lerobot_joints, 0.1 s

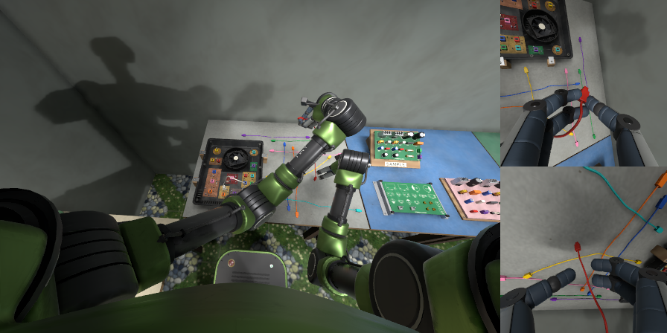R joints 13 1 122 -13 -90 -128, 506 -305 106, 22 27 -94, -48 87 14, 20, tips 0 -19 131, 12 18 132, -12 17 131. L joints -49 43 84 -49 -78 -162, 625 -174 312, 46 28 -84, 88 -23 41, 0, tips 0 10 147, 12 -11 144, -12 1 139. Torso joints 601. Base. Camera 102 2 792, 52 3 -85, 6 -100 0
{"right_j1.pos": 13.4, "right_j2.pos": 1.1, "right_j3.pos": 122.5, "right_j4.pos": -13.4, "right_j5.pos": -89.6, "right_j6.pos": -128.4, "right_grip.pos": 15, "right_thumb_x.pos": 0.0, "right_thumb_y.pos": -18.9, "right_thumb_z.pos": 130.8, "right_index_x.pos": 11.5, "right_index_y.pos": 17.9, "right_index_z.pos": 131.8, "right_middle_x.pos": -11.5, "right_middle_y.pos": 17.5, "right_middle_z.pos": 131.0, "left_j1.pos": -49.4, "left_j2.pos": 43.1, "left_j3.pos": 84.3, "left_j4.pos": -49.4, "left_j5.pos": -78.2, "left_j6.pos": -161.9, "left_grip.pos": 0, "left_thumb_x.pos": 0.0, "left_thumb_y.pos": 9.6, "left_thumb_z.pos": 146.6, "left_index_x.pos": 11.5, "left_index_y.pos": -11.0, "left_index_z.pos": 144.2, "left_middle_x.pos": -11.5, "left_middle_y.pos": 1.4, "left_middle_z.pos": 138.7, "t1.pos": 601.4, "forward.pos": 0.0, "left.pos": 0.0, "turn_left.pos": 0.0}

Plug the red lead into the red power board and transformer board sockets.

{"right_j1.pos": 13.4, "right_j2.pos": 1.1, "right_j3.pos": 122.5, "right_j4.pos": -13.4, "right_j5.pos": -89.6, "right_j6.pos": -128.5, "right_grip.pos": 12, "right_thumb_x.pos": 0.0, "right_thumb_y.pos": -15.9, "right_thumb_z.pos": 132.8, "right_index_x.pos": 11.5, "right_index_y.pos": 14.9, "right_index_z.pos": 132.8, "right_middle_x.pos": -11.5, "right_middle_y.pos": 14.5, "right_middle_z.pos": 132.0, "left_j1.pos": -49.5, "left_j2.pos": 43.1, "left_j3.pos": 84.3, "left_j4.pos": -49.5, "left_j5.pos": -78.2, "left_j6.pos": -161.9, "left_grip.pos": 0, "left_thumb_x.pos": 0.0, "left_thumb_y.pos": -10.7, "left_thumb_z.pos": 136.5, "left_index_x.pos": 11.5, "left_index_y.pos": 11.5, "left_index_z.pos": 132.1, "left_middle_x.pos": -11.5, "left_middle_y.pos": 5.1, "left_middle_z.pos": 136.0, "t1.pos": 601.4, "forward.pos": 0.0, "left.pos": -0.1, "turn_left.pos": 0.0}
